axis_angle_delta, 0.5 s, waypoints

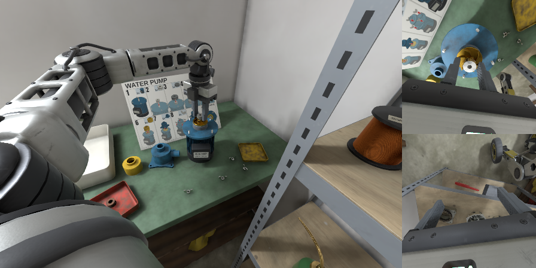R 13 -457 46, 0 0 -100, 0 100 0, 110. L 496 374 202, 0 0 -100, -4 -100 0, 36. Base. Head 39 39. Camera 107 54 518, 60 49 -63, 63 -78 0

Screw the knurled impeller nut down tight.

right position: 0.0 0.0 0.0
left position: 0.0 0.0 0.0; rotation: 0.00 0.00 1.00 68.5
base: 0.0 0.0 0.0
